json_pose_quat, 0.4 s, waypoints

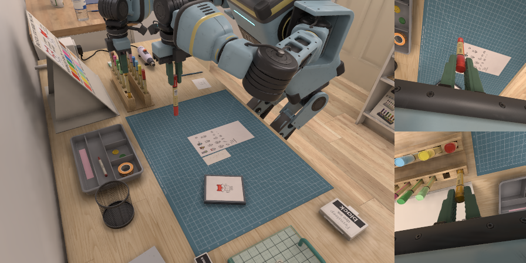R 623 -20 177, 0 0 -100, -15 99 0, 15. L 489 199 227, 0 0 -100, -97 -23 0, 15. Base. Camera 661 920 652, -25 -72 -65, -95 32 1
{"right": {"position": [0.623, -0.020, 0.177], "rotation": [0.001, -0.074, 0.997, 0.000], "gripper": 0.015}, "left": {"position": [0.489, 0.199, 0.227], "rotation": [0.000, -0.785, 0.619, -0.001], "gripper": 0.015}, "base": [0.000, 0.000, 0.000]}

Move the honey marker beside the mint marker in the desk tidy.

{"right": {"position": [0.627, -0.049, 0.202], "gripper": 0.000}, "left": {"gripper": 0.000}}
